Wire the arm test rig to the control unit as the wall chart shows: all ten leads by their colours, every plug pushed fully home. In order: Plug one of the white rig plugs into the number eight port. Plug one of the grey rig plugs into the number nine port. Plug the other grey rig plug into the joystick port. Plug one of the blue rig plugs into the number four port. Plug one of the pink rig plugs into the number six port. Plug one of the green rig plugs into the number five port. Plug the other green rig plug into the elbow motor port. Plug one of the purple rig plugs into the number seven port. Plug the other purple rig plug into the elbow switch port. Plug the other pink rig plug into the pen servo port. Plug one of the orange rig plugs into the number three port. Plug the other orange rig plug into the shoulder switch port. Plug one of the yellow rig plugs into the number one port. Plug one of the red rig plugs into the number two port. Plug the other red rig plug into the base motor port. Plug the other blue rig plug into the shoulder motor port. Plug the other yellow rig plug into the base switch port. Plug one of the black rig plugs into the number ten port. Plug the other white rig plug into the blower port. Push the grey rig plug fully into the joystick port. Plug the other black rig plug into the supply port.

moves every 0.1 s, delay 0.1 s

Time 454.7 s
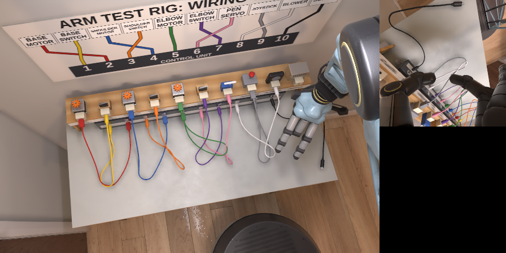C573 R590745332488599492475489404029t500473658i530624657m500525660r470625657e561576294

R535518474501462498500
R534517475502464498500
R532517476502465498500
R528515479502468498500
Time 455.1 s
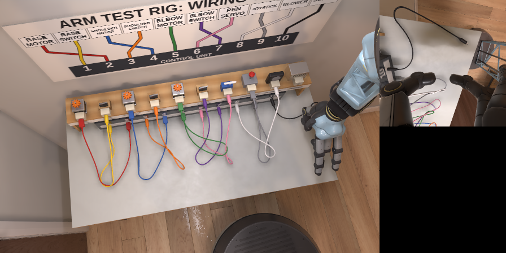C573 R605754321497599490531491405029t500473658i530624657m500525660r470625657e575577300

R524514482502472499500
R523514484502474499500
R522520489502474500500
R519526493501473500500
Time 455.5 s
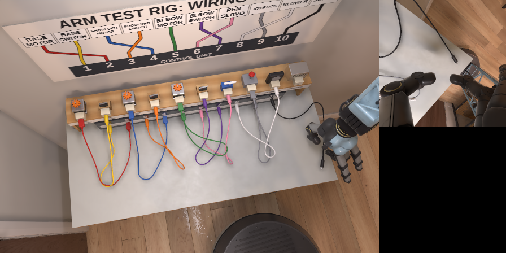C573 R617760312503600493570493429029t500473658i530624657m500525660r470625657e596578304

R517529496501473500500
R514528498502475500500e549525510
R512522499502481501500e544521506
R510517499501486501500e531516504
